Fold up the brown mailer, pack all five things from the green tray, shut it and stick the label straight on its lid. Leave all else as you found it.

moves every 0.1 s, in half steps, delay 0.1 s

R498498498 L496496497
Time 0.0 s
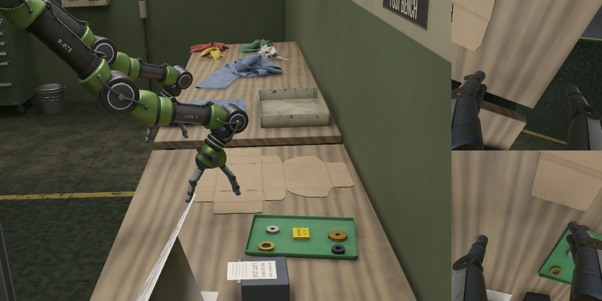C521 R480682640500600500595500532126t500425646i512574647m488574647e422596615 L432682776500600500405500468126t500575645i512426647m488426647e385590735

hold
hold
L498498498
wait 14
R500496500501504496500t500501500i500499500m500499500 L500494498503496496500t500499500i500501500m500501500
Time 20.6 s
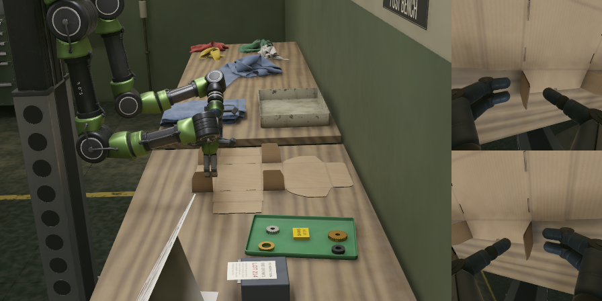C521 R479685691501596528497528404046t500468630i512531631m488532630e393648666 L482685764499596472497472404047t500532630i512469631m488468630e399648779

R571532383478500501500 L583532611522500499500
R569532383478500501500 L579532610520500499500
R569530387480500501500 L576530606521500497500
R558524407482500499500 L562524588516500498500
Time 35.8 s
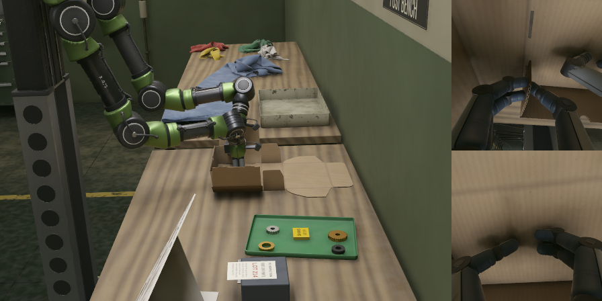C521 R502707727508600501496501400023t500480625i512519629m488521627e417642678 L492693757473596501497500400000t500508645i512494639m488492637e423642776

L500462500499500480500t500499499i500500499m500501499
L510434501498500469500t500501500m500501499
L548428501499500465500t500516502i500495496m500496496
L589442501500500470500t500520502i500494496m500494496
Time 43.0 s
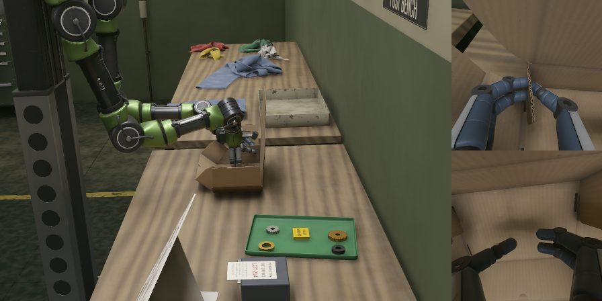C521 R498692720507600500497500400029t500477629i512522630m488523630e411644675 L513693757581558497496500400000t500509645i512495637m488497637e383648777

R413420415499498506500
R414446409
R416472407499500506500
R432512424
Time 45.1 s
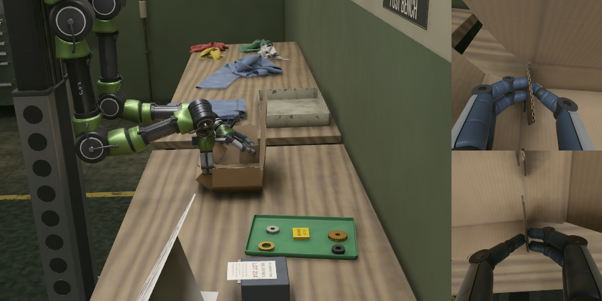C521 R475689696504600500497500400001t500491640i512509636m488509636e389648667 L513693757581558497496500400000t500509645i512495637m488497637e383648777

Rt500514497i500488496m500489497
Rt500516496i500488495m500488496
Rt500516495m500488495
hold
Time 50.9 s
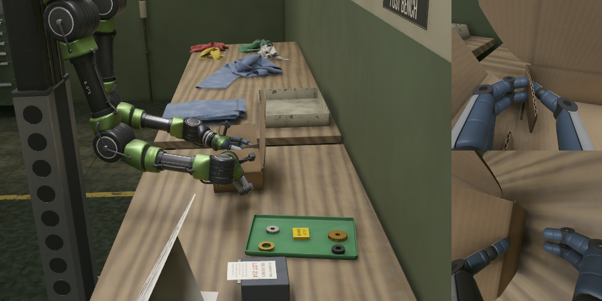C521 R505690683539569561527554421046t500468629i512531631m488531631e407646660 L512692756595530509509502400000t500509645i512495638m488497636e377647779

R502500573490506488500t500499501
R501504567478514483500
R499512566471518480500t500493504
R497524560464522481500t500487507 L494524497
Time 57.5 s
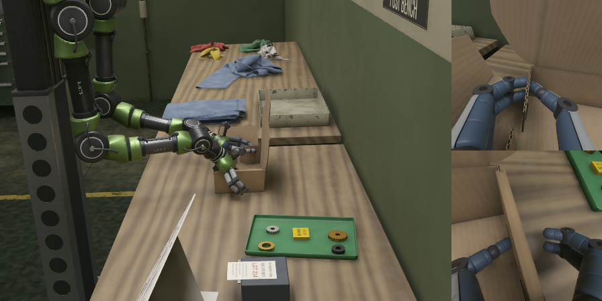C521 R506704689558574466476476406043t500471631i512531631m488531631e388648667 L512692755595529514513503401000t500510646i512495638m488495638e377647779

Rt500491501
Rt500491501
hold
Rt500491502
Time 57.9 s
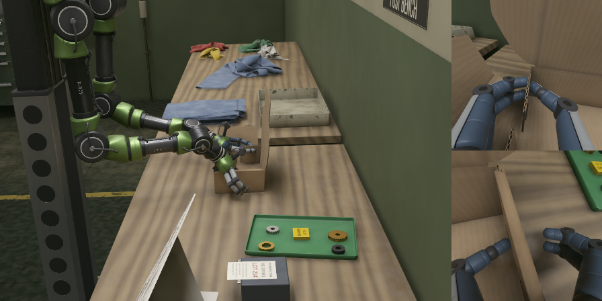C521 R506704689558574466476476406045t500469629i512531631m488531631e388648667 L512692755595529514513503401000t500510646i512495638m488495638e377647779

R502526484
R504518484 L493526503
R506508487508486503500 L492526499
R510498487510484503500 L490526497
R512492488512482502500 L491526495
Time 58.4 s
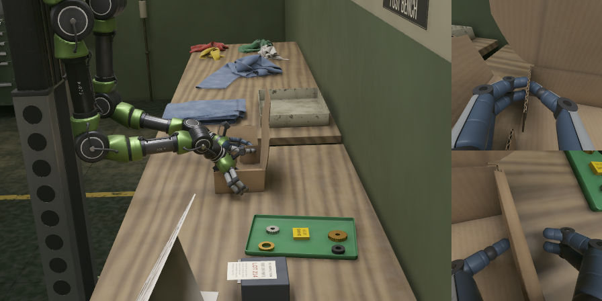C521 R506703689558574466476475406047t500467629i512531631m488531631e388648667 L512692755595529514513503401000t500510645i512495638m488495638e377647779

R510494487514482502500 L490526497
R506502487514484502500t500496502
R502514488t500504500
R502522488t500507499 L490526503
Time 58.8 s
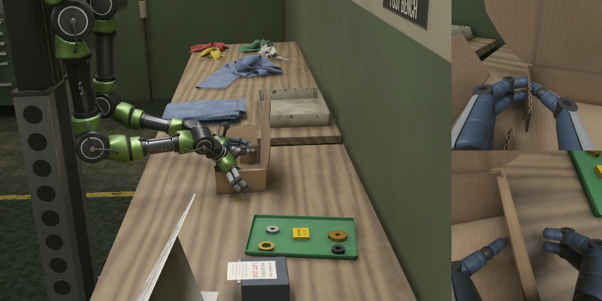C521 R508702689559575471481478404054t500460631i512531631m488531631e388648667 L512692754595529513512503401000t500510645i512495638m488496638e377647779

R500528486t500506498
R500532484
R500534484t500502499
hold
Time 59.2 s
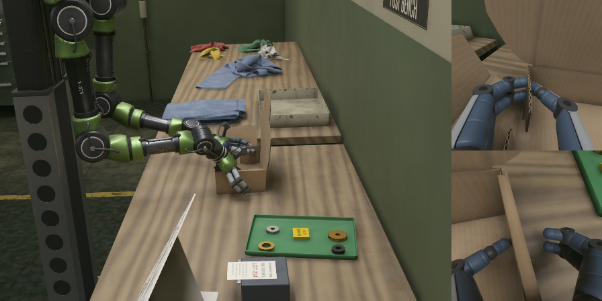C521 R508703689559576472482479404047t500467630i512531631m488531631e389648667 L512692754595529513513503401000t500510645i512495638m488496638e377647779

hold
hold
R504526486503490496500 L494522501493508507500t500484493i500509495m500509495
R508526489501490494500 L496518501492506515500t500493497i500504498m500504498
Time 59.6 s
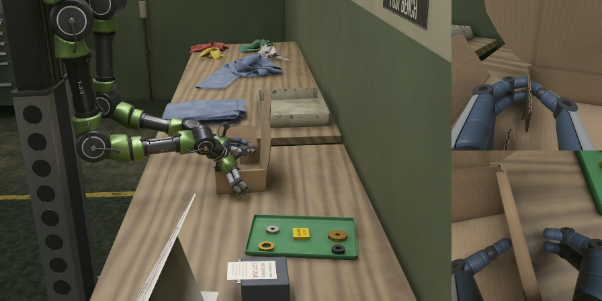C521 R507704689557577472482479404046t500468630i512531631m488531631e389648667 L512692754595529513513503401000t500510645i512495638m488496638e377647779

R509524491501490494500 L500512502491504523500t500501500i500499500m500499500
R509518495499492494500 L504498501490502525500t500502501i500498501m500498500
Rt500498501 L510470499497508532500t500502501i500496500m500497500
L508448499498512542500t500503502i500495500m500496500
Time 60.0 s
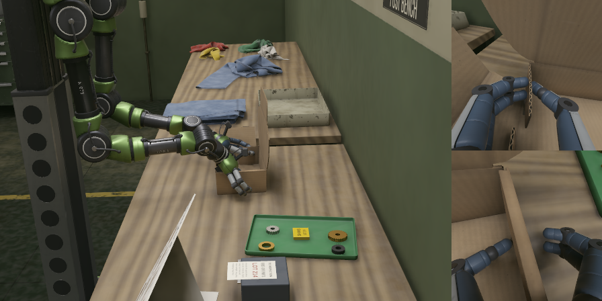C521 R508704689558576472483478404043t500470628i512531631m488531631e390648668 L511694754591541510511500401000t500512646i512494638m488494638e377647779

Rt500495503 L504430501499512550500t500521503i500488497m500487497
Rt500494503 L499424504498512554500t500528501i500483495m500482495
Rt500493504 L500414502499508552500t500527499i500480496m500479496
L499408504497508550500t500516497i500484496m500485496
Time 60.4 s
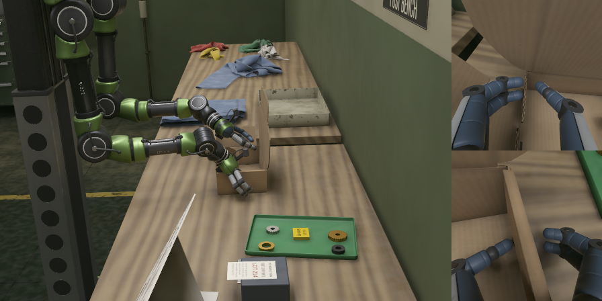C521 R509704689559576473485478404042t500471628i512531631m488531631e390648667 L512684754578562503504500400027t500528649i512484635m488484635e382648778

Rt500492504 L493412523486514542500i500491497
Rt500491504 L484426552473522533500t500501496
Rt500490504 L481460592465528519500t500498494
Rt500490504 L482494625462528509500t500496493
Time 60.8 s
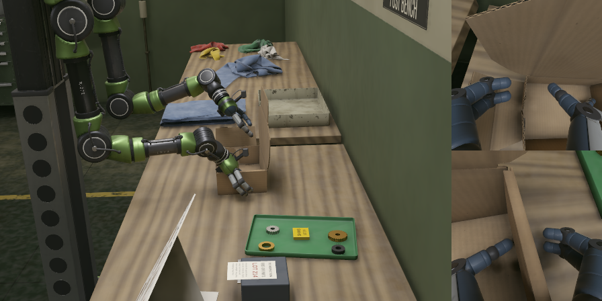C521 R509704689560576474485478404043t500471628i512531631m488531631e390648667 L510671757561579493498494400057t500544646i512469631m488469631e393648777

Rt500489504 L486522643463526503500t500495492
R499516496 L489538648464524501500t500495492
Rt500488505 L493554636465524503500t500495491
L495570617467522507500t500495493
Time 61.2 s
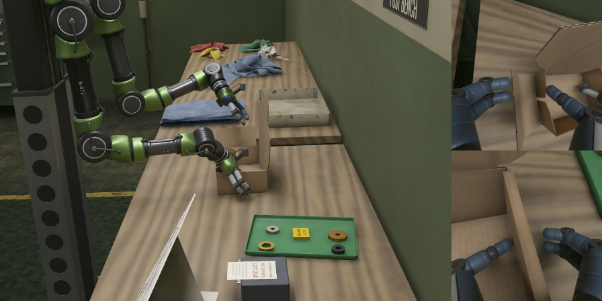C521 R509704689560575474485478404044t500470628i512531631m488531631e390648667 L507672777555578468483473405052t500538636i512469631m488469631e401647781

Rt500487505 L498596570470518514500t500496496
L499608522475516521500
L498584471483510518500
Rt500486504 L500542441490506513500
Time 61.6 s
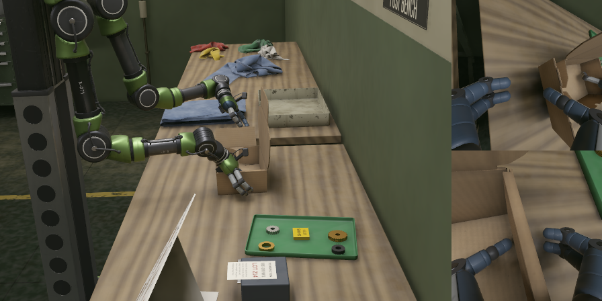C521 R509704689560575474485478404044t500470629i512531631m488531631e390648667 L506686791545573449475455414047t500533630i512469631m488469631e412644791

Rt500486504 L501512423495502505500
Rt500485504 L502502417496502501500
L502502415494504499500
Rt500485504 L502500417492504499500
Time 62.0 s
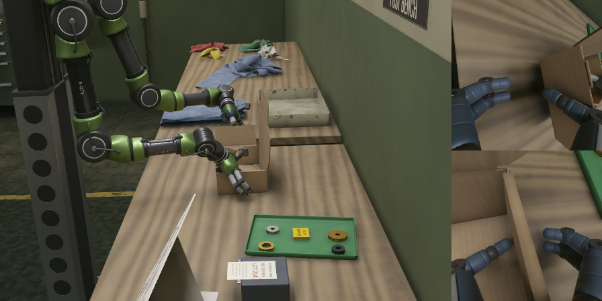C521 R509704689560575474485479404045t500469629i512531631m488531631e390648667 L506691781540572444475449417046t500532630i512469631m488469631e413644789

L504494418490506501500
Rt500485504 L501490419488506498500
Rt500484504 L501492419495502495500t500501500
L501496423503496490500
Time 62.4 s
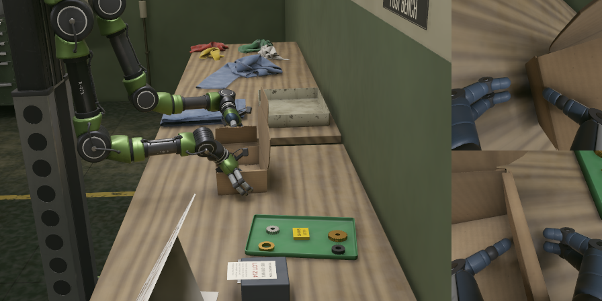C521 R509704689560575473484479404045t500469629i512531631m488531631e390648667 L507690767538569439472445421045t500531629i512469631m488469631e411645785

L500504427516490484500t500501500
L499510433527484480500
Rt500486504 L501522439535478481500
L502534446539474483500t500511506
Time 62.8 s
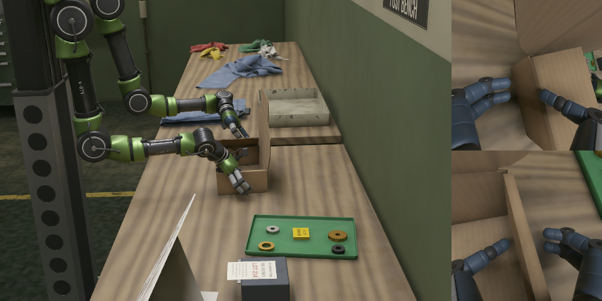C521 R509704689561575474485479403047t500467629i512531631m488531631e390648667 L507689757545569444472452417037t500524624i512469631m488469631e405647781

L504548456538474487500t500515509
L503562464536476491500t500521512
Rt500488503 L502580472531480496500t500527515
Rt500490503 L499598478526482500500t500532516
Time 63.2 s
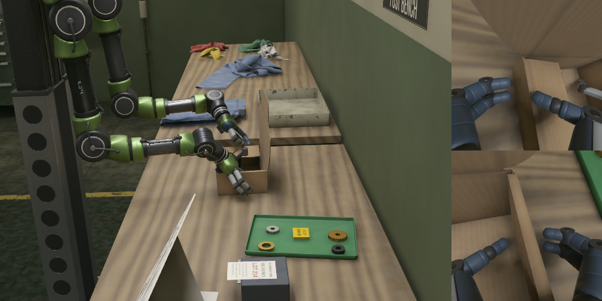C521 R509704689561575475485480403049t500465631i512531631m488531631e390648667 L508690753558573464480470407029t500515618i512469631m488469631e395648778

R508506497500500502500t500491502 L508506497498502502500t500533517i500503500m500503499 B500500500
Rt500493502m500500499 Lt500535517
Rt500494501 Lt500535517
Rt500495501 Lt500531511m500501500
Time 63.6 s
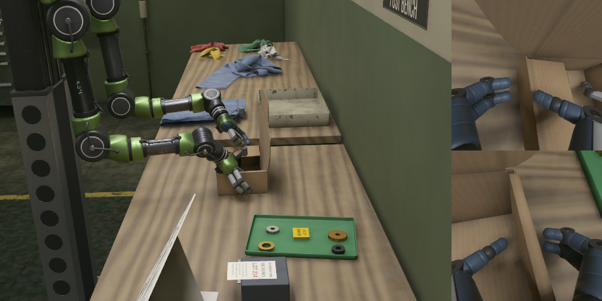C521 R509703689561575476486481403051t500463631i512531631m488531631e390648668 L508689754559574468482473405032t500520623i512471631m488471631e394648778

Rt500496501 Lt500530509
Rt500502501i500499500m500499500 Lt500529507
Rt500507499i500497499m500497500 Lt500529506
Rt500510498i500496499m500496500
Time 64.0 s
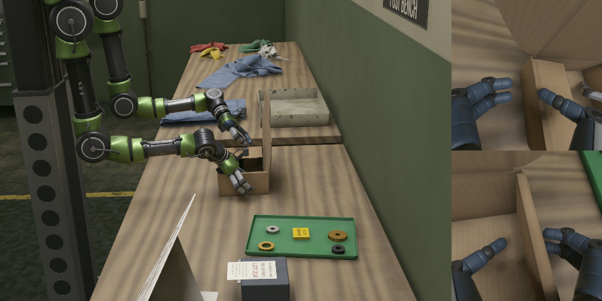C521 R510703688562576479488483402052t500462632i512531631m488531630e389648667 L509689754560573466481472406036t500525628i512472631m488472630e395648778

Rt500508498m500497499 Lt500529506
Rt500500499i500502501m500503501 L496514485502502502500
R502512502i500503501m500504501 L497508490493510507500
R500516502m500505501 L499502492482520512500t500529505
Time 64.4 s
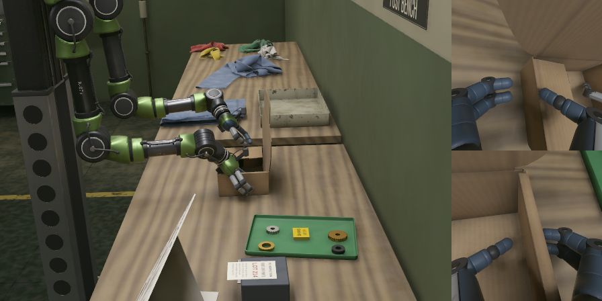C521 R510704688562576480489483402040t500471630i512528630m488528630e389648667 L509689755560573466481472406038t500527628i512472631m488472630e394648778

L499500480476524511500
R500514500m500501500 L506496473475520505500t500507500
Rm500499500 L503498462478518501500t500497501i500502500m500501500
L504504458484512500500t500487499i500503499m500503499
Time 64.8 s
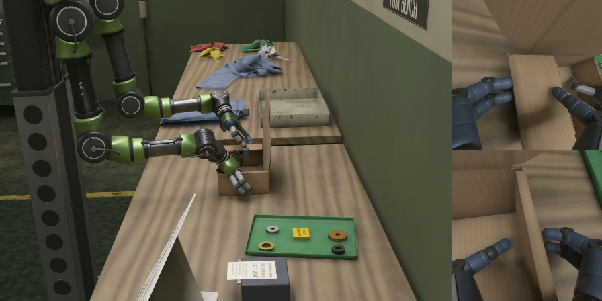C521 R510704689561576478488482402046t500468629i512531631m488532631e390648667 L509689751551571452473460412058t500547635i512471631m488472630e401647779

L501516464500500498500t500486499
L500528472517488496500
L497538475529478496500
L497544477535476495500
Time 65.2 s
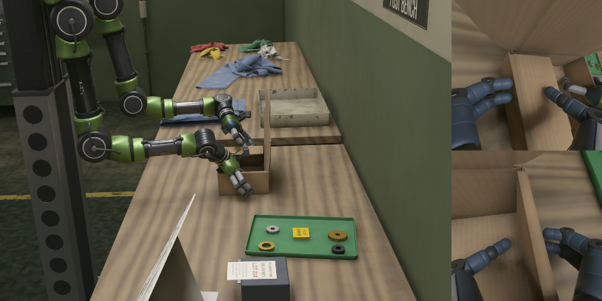C521 R510704689561576478488482402045t500469629i512531631m488531631e390648667 L510690747551569449471458414046t500534634i512471630m488471629e402647779

Rt500498501 L499548480533476495500i500505500m500505500
L499554482529478494500
L498558486521482497500
Rt500497501 L495560489518484499500t500499499
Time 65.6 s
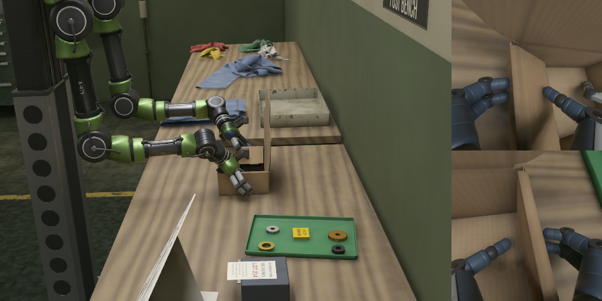C521 R510704689561576478488482402045t500469629i512531631m488531631e390648668 L510696745559575470482476405047t500532633i512468630m488468630e395648777

L496548499520484501500t500498499i500508499m500508499
L499532510526480502500t500497499
Rt500497501m500499499 L499520520528476502500i500509499m500509499
Rt500497501 L498516526530474500500t500497500
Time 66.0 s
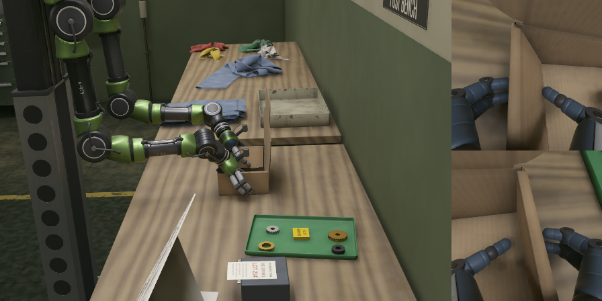C521 R510704689561576478488482402045t500469629i512531631m488531631e390648667 L510702746561577485491488401044t500531632i512470630m488470630e393648777

Rt500497501 L498514530533472499500t500496498i500505499m500505499
Rm500501500 L497510532535472497500t500495497i500505499m500505499
L497508532533472495500t500495496i500504499m500504499
L497504532529476494500t500501498i500494501m500495501
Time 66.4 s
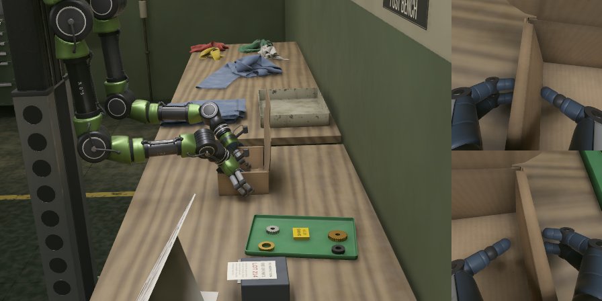C521 R510704689561576478487482403045t500468629i512531631m488530630e390648667 L510704750560580507505505400034t500528631i512477629m488477629e391648777

L498502526521482495500m500493502
L499504522514488498500
Rt500499502 Lm500496501
Lt500494499
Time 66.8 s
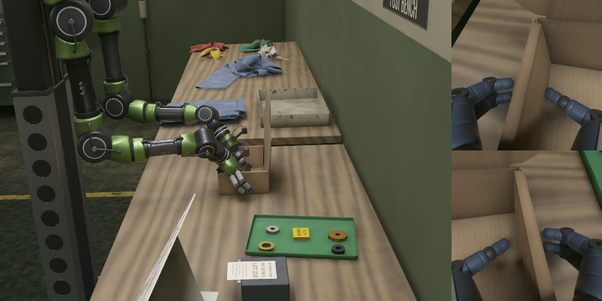C521 R510704689561576477486481403047t500466629i512531631m488531630e390648668 L510703753560577523515517403044t500534630i512473630m488473630e390648777

Lt500492499
Rt500500502 Lt500491499
Lt500490499
Lt500489499
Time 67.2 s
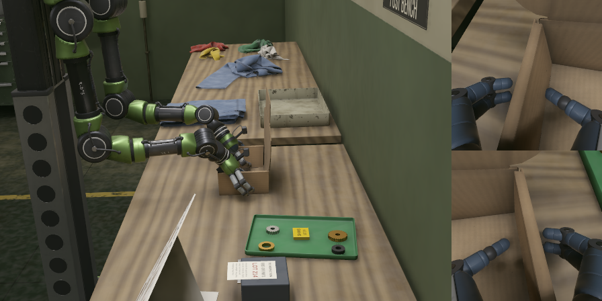C521 R510704689561576477486481403047t500467629i512531631m488531630e390648668 L510703754560576524516518403046t500534629i512472630m488471631e390648777

Rt500500502 L504506515t500489499
L507502521504500501500t500488499
L512500528506500499500
Rt500500502 L514498530508498499500t500488498
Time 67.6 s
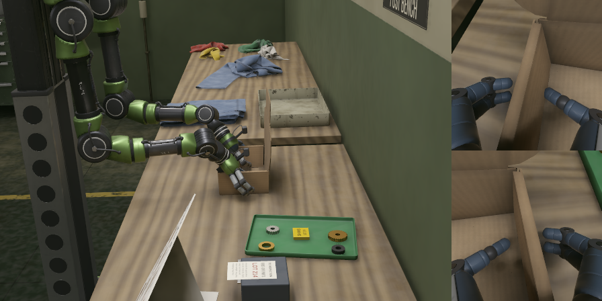C521 R510704689561576477486481403046t500467630i512531631m488531630e390648668 L510703754560576524515518403044t500533630i512472630m488471631e390648777

L512498530510496499500t500488497
L508498527510494499500t500487497m500501500
Rt500499501 L505502523
L504508517
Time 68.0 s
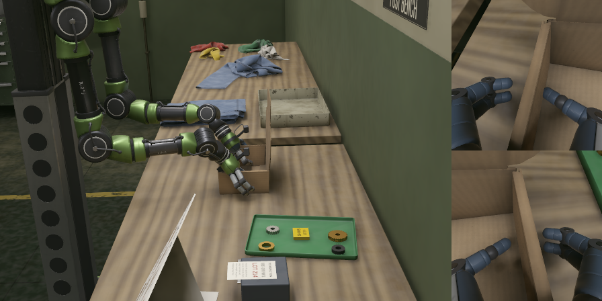C521 R510704690561575475484480403045t500468630i512531631m488531630e390648668 L511703757560575528516523404042t500530630i512472630m488471631e391648777

L502514514
L502518512500500500500t500489496
L502522512
L502526512
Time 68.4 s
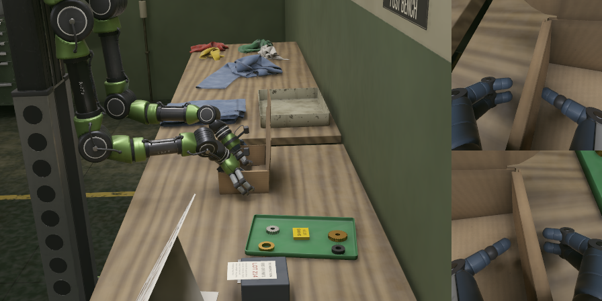C521 R510704690561575474484480403046t500468630i512531631m488531630e390648668 L511704757560575529517523404039t500528629i512472630m488472631e392648777

L500530514500500500500
L500532514500502500500
L498532516t500494500
Lt500495501
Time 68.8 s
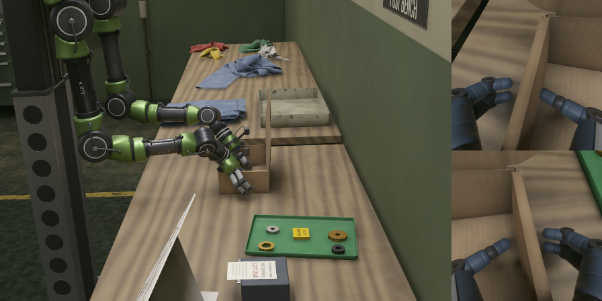C521 R510704690561575474484480403046t500468630i512531631m488531630e391648668 L512705757560575528517522404036t500525627i512472630m488472631e392648776

Lt500496501
Lt500497502
Rt500500501
Lt500498503
L500526516t500499503
Rt500499500 L502520516
L504512517t500501504
Rt500500501 L508504515504502499500
R497514492t500500501 L510496516t500502504
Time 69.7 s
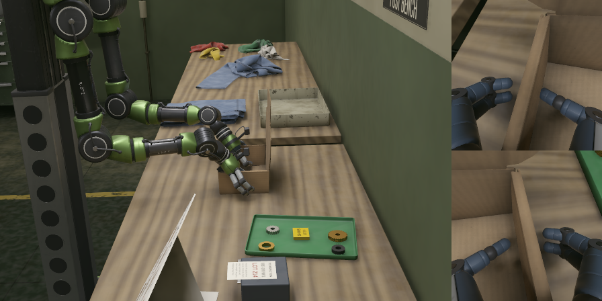C521 R510704690561575474484480403046t500467629i512531631m488531630e391648668 L512705757559576527516522404037t500526628i512472630m488472631e393648776

R498514488498500502500 L509494520t500502504
R501514482496504501500 L509492523t500502503
R501516476493508503500 L507492525
R504516474493508503500 L506492527
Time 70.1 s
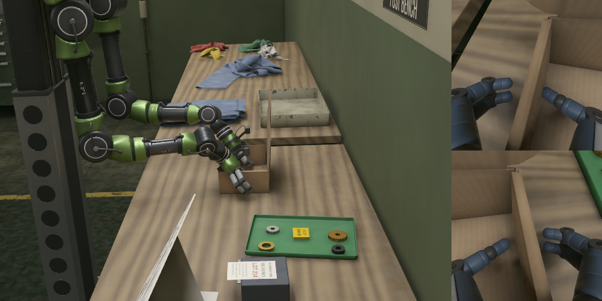C521 R510704689560575472482478404046t500467629i512531631m488531630e391648668 L512703758560575529516524404041t500530631i512472630m488472631e393648776

R503516476495506503500t500500501
Lt500494498
Lt500492497
Rt500500502 Lt500491496
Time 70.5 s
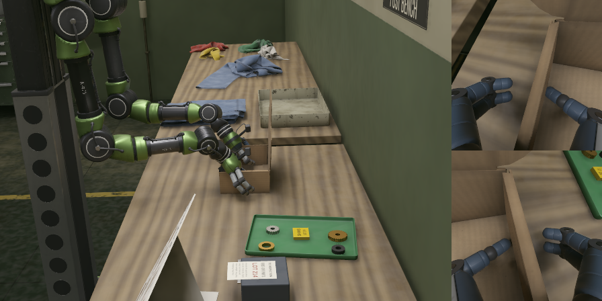C521 R511704688558573465475475406046t500468629i512531631m488531630e392648668 L513702759559575531517525405046t500535633i512472630m488472631e393648776

Lt500489496
Lt500488495
L504502517498504498500t500488495
L505502519502502498500t500487495
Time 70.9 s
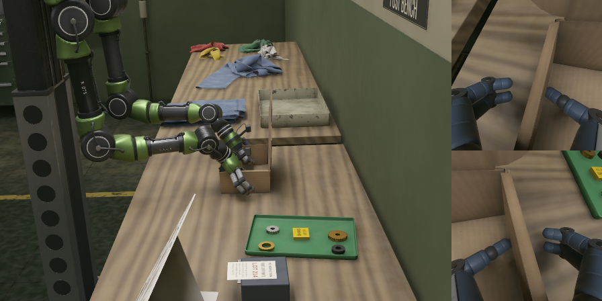C521 R511704688558573464475475407045t500469629i512531631m488531630e392648668 L513702759559575531518526405045t500534632i512472630m488472631e393648776

L507504521506502499500t500487494
Rt500499502 L507504521508500499500t500486494
L507508521506500499500
L507514519t500485495
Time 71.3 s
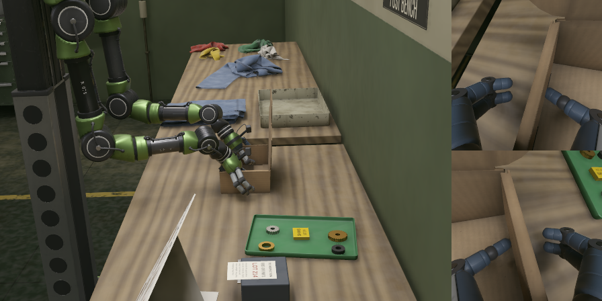C521 R511704688558573464475474407045t500468629i512531631m488531630e392648668 L513702760559573535518530406045t500534630i512472630m488472631e394648776

Rt500498502 L507518519498502498500t500484494
L508524517496504499500t500483495
R498518484503492505500 L506528517496504499500t500483495
L506530517494506499500
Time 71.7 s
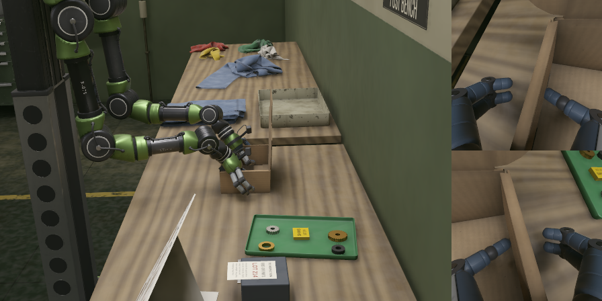C521 R511704688558573464474474407046t500468629i512531631m488531630e392648668 L514703759559573534518529406042t500531629i512472630m488472631e394648776

L506532517494506499500t500485496
L504534517492508499500
L503534519t500488498
Lt500490499
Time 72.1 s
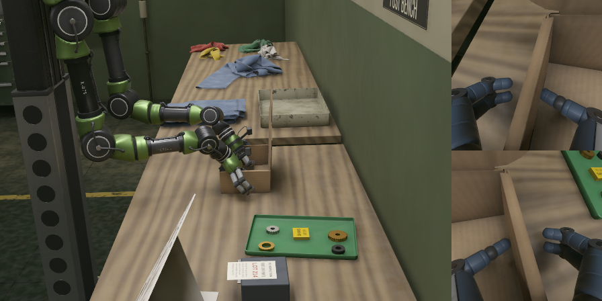C521 R511704688558573464475474407046t500468629i512531631m488531630e392648668 L514705758560574530516526405036t500525627i512472630m488472631e395648776

Lt500491500
Lt500493500
Lt500494501
L501530522500504500500
R500518486t500498502 L501528520498506500500t500495502
R501518492507490505500 L502526512494508499500t500496502
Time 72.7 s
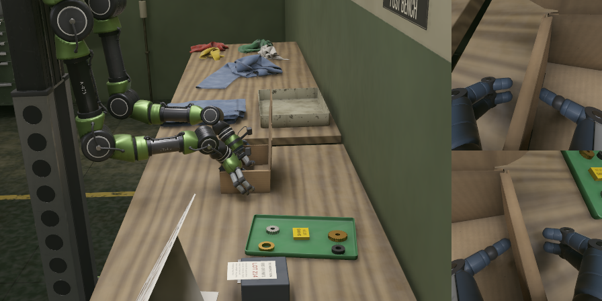C521 R511704688558573464475474407046t500468629i512531631m488531630e393648669 L514705758560574529515525404036t500525627i512472630m488472631e395648776

R504518501512486504500 L505524505492510501500t500497503
R507516507516484504500 L507522497488512500500t500499503
R508514513518484503500 L507518491486512500500t500501503
R510514518518486503500t500495502 L508514485486512500500t500504503
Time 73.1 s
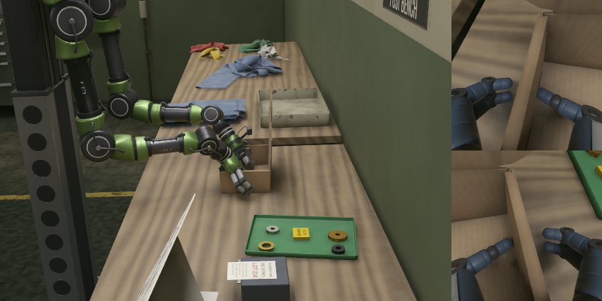C521 R511704689559575469478478405043t500471629i512531631m488531630e393648668 L514705757561576524512521403032t500521628i512472630m488472631e395648776

R511508520520484503500t500494502 L509508481484514500500t500507503
R507494521526480502500t500493502 L507494479478520501500t500509503
R499474520528476502500 L499476480471522502500t500510502
R476444515524482501500t500495501 L475444488477518503500t500509502
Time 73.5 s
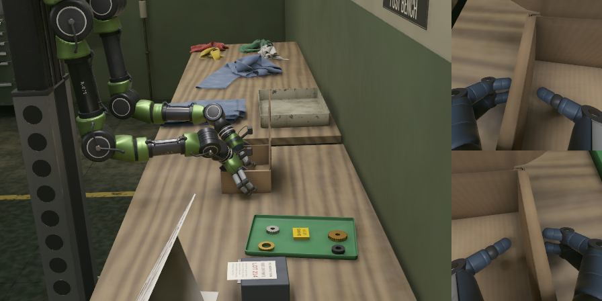C521 R512704693560578483487489401047t500466631i512531631m488531630e393648668 L515705753561578511503511401036t500525630i512472630m488472631e396648776

R449414507516488502500t500501499 L448414497486512502500t500504500
R427398502508494503500t500503499 L426398506493506503500t500500499
R422392495503496505500t500503499 L421394513495502503500
R435394477501498504500t500502499 L437394531497500504500
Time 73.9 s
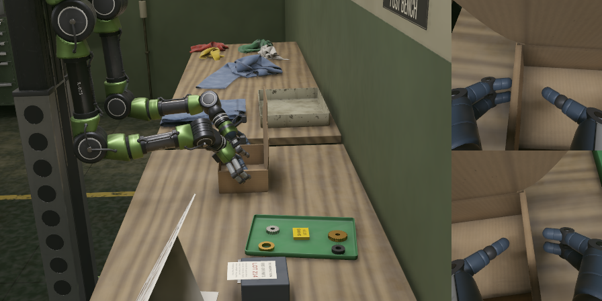C521 R505691695560580494494497400048t500466631i512531631m488531630e387648667 L508692752560580500497503400042t500531631i512472630m488472631e390648777

R450398454501500504500 L454398550499500504500t500499499
R464402438501500504500 L471402564499500504500
R471412437 L476412567501500504500
R479434451499500504500 L484434552
